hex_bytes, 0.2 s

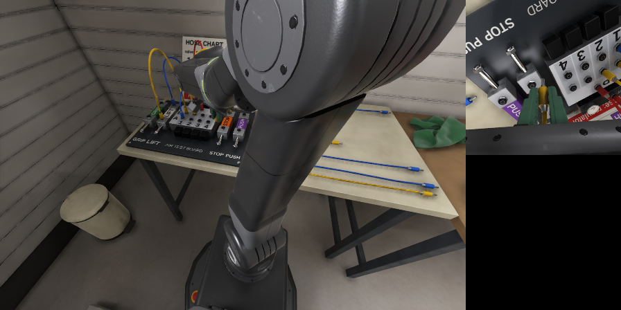R -60 384 533, -5 94 34, -81 -24 53, 13. Base. Head 13 48. Camera 506, 0 74 67, 100 0 0

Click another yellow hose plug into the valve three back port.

83994E83080772A667FF0800800800800800
